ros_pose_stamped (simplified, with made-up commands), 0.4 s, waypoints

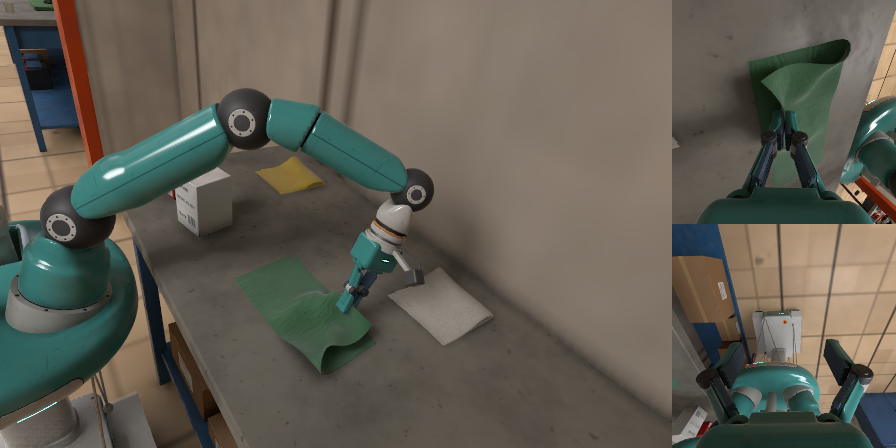R 555 -84 1114, 0 0 -100, 0 -100 0, 96. L 369 553 926, 1 -43 -90, -10 -90 43, 2. Camera 781 163 1453, -65 54 -54, 57 81 11
right_pose: {position: {x: 0.5546, y: -0.0843, z: 1.1141}, orientation: {x: -1.000, y: 0.000, z: 0.000, w: 0.000}}
right_gripper: {position: 0.0960}
left_pose: {position: {x: 0.3692, y: 0.5534, z: 0.9259}, orientation: {x: 0.974, y: -0.049, z: 0.016, w: 0.223}}
left_gripper: {position: 0.0020}

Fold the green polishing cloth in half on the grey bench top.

right_pose: {position: {x: 0.5546, y: -0.0844, z: 1.1140}, orientation: {x: -1.000, y: 0.000, z: 0.000, w: 0.000}}
left_pose: {position: {x: 0.3744, y: 0.5587, z: 0.9106}, orientation: {x: 0.962, y: 0.011, z: 0.008, w: 0.272}}
left_gripper: {position: 0.0000}
